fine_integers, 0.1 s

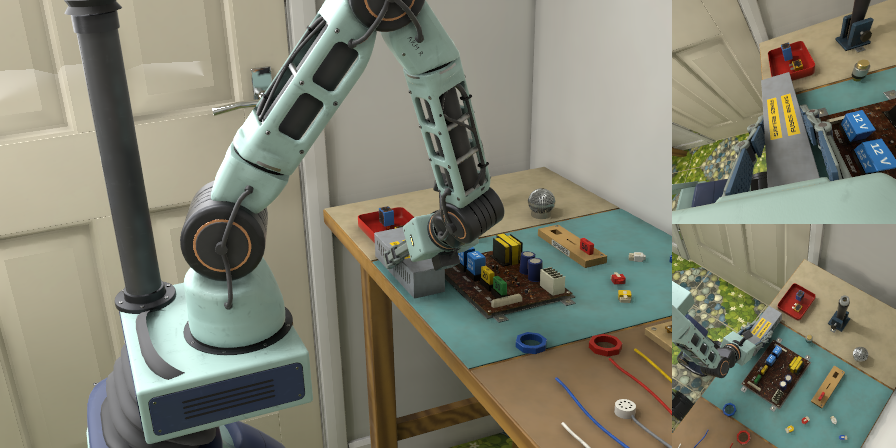R 370 193 37, 0 80 -59, 100 0 -1, 55. Base. Camera -121 -958 652, 27 87 -40, 94 -33 -6
36992,19341,3690,-16664,-16500,-8295,5474,0,0,0

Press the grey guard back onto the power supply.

36991,19338,4291,-16676,-16497,-8276,4503,3,-1,0
